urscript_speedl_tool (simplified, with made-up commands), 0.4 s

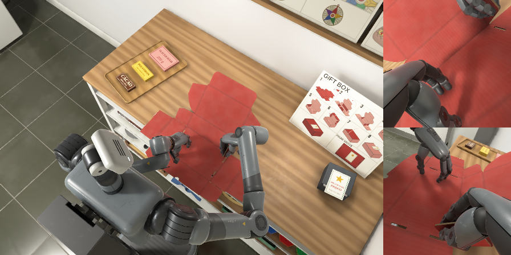R 112 1368 609, -15 95 -28, -71 10 69, 0, tips 16 38 123, 24 51 124, 6 53 125, -13 55 121. L -88 1407 650, 1 100 0, -64 0 -76, 50, tips 16 -14 124, 26 -79 125, 6 -81 124, -16 -81 121. Base. Camera 2245, -3 88 48, 100 3 0

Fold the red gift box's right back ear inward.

right: speedl(in_tool([0.017, 0.021, 0.030, 0.00, -0.56, 0.37]), a=5)
right: rq_move(255)
right: set_thumb([0.000, 0.000, 0.000])
right: set_index([0.000, 0.000, 0.000])
right: set_middle([0.000, 0.000, 0.000])
right: set_ring([0.000, 0.000, 0.000])
left: speedl(in_tool([0.000, 0.000, 0.000, 0.00, 0.00, 0.00]), a=5)
left: rq_move(120)
left: set_thumb([0.000, 0.000, 0.000])
left: set_index([0.000, 0.000, 0.000])
left: set_middle([0.000, 0.000, 0.000])
left: set_ring([0.000, 0.000, 0.000])
set_base([0.000, 0.000, 0.000])
